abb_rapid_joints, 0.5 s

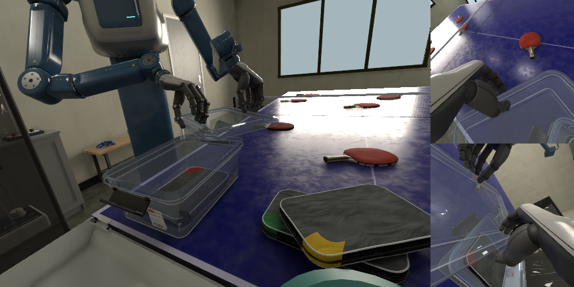R joints 28 13 -79 106 -11 -62 30, 520 212 220, 40 -2 -92, 54 81 22, 63, tips 20 24 176, 30 108 178, 6 108 178, -18 109 173, -39 112 155. L joints -16 27 3 124 1 -107 110, 457 466 219, 20 -19 -96, 18 -96 22, 28, tips 21 -42 176, 29 -91 178, 5 -91 178, -18 -91 173, -39 -94 155. Torso joints 667. Camera 1272 128 391, -92 20 -34, 24 96 -10
T_ROB_R: MoveAbsJ [28.1,13.0,-79.5,106.2,-10.8,-62.1,29.7], vmax, fine, tool0;
T_ROB_R: g_MoveTo 62.6;
T_ROB_R: Set_thumb [20.1,24.3,176.3];
T_ROB_R: Set_index [29.6,108.1,177.8];
T_ROB_R: Set_middle [5.9,108.3,177.9];
T_ROB_R: Set_ring [-17.6,109.1,172.7];
T_ROB_R: Set_little [-38.9,112.1,155.0];
T_ROB_L: MoveAbsJ [-16.1,26.6,2.9,124.3,0.8,-106.5,110.3], vmax, fine, tool0;
T_ROB_L: g_MoveTo 27.6;
T_ROB_L: Set_thumb [21.4,-42.3,176.5];
T_ROB_L: Set_index [29.5,-91.0,177.9];
T_ROB_L: Set_middle [5.2,-91.3,177.8];
T_ROB_L: Set_ring [-18.2,-91.1,172.6];
T_ROB_L: Set_little [-38.7,-94.1,155.0];
Set_torso [666.7];

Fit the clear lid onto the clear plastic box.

T_ROB_R: MoveAbsJ [22.2,13.5,-74.4,108.0,-21.8,-74.3,39.3], vmax, fine, tool0;
T_ROB_R: g_MoveTo 47.5;
T_ROB_R: Set_thumb [28.5,36.1,175.0];
T_ROB_R: Set_middle [5.9,108.3,178.4];
T_ROB_R: Set_ring [-17.6,109.4,172.6];
T_ROB_R: Set_little [-38.9,112.0,155.0];
T_ROB_L: MoveAbsJ [-2.8,27.9,-9.0,116.2,2.8,-101.3,99.5], vmax, fine, tool0;
T_ROB_L: g_MoveTo 12.6;
T_ROB_L: Set_thumb [21.5,-42.1,176.5];
T_ROB_L: Set_index [30.0,-87.4,177.4];
T_ROB_L: Set_middle [6.1,-83.3,174.7];
T_ROB_L: Set_ring [-17.9,-89.1,172.1];
T_ROB_L: Set_little [-38.7,-93.9,155.0];
